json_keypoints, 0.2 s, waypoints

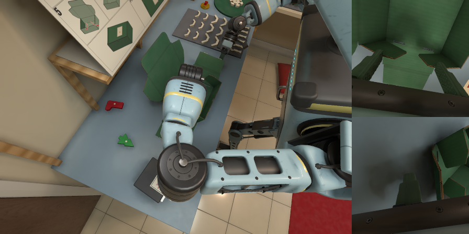R 364 -239 26, 5 70 -71, 4 71 71, 0. L 440 107 89, 2 0 -100, -100 6 -2, 98. Base. Camera 369 444 726, 12 -40 -91, -93 -38 5
{"right": {"points": [357.9, -323.4, 111.3, 363.8, -245.9, 19.4, 364.7, -231.8, 33.5]}, "left": {"points": [438.2, 106.9, 209.0, 381.7, 110.4, 88.0, 499.2, 102.9, 90.1]}, "base": [0.0, 0.0, 0.000]}

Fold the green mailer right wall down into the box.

{"right": {"points": [358.1, -323.4, 110.8, 364.4, -246.0, 18.8, 365.4, -231.8, 33.0]}, "left": {"points": [435.5, 89.8, 185.0, 398.1, 92.2, 65.2, 472.0, 87.5, 64.9]}, "base": [0.0, -0.4, 0.000]}
